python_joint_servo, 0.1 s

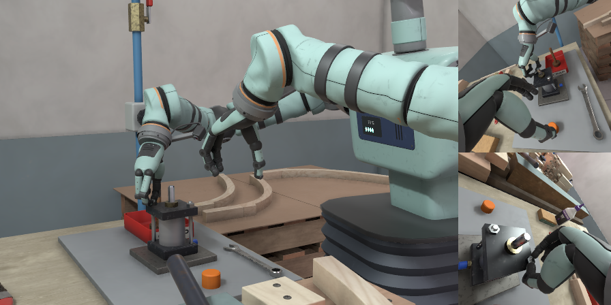R joints 69 37 -46 89 92 -80 22, 565 -39 111, 0 0 -100, 54 84 0, 4, tips 13 26 91, 15 48 92, 6 36 59. L joints 67 69 -42 116 117 -76 37, 456 131 201, -19 -17 -97, -66 75 0, 60, tips 12 -3 104, 20 -76 105, 5 -75 105. Torso joints 221. Base. Camera 705 865 346, -30 -94 -15, -95 31 0
right.servo_j([1.201, 0.654, -0.796, 1.557, 1.606, -1.402, 0.381])
right.gripper.move(0.004)
right.move_thumb(0.013, 0.026, 0.091)
right.move_index(0.015, 0.048, 0.092)
right.move_middle(0.006, 0.036, 0.059)
left.servo_j([1.165, 1.199, -0.728, 2.028, 2.044, -1.320, 0.648])
left.gripper.move(0.060)
left.move_thumb(0.012, -0.003, 0.104)
left.move_index(0.020, -0.076, 0.105)
left.move_middle(0.005, -0.075, 0.105)
torso.move(0.221)
base.move(0.000, 0.000, 0.000)

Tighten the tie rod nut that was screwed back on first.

right.servo_j([1.201, 0.652, -0.797, 1.555, 1.606, -1.401, 0.380])
right.gripper.move(0.006)
right.move_thumb(0.014, 0.023, 0.090)
right.move_index(0.015, 0.049, 0.092)
right.move_middle(0.006, 0.036, 0.060)
left.servo_j([1.165, 1.199, -0.728, 2.027, 2.044, -1.320, 0.647])
left.move_middle(0.005, -0.076, 0.105)
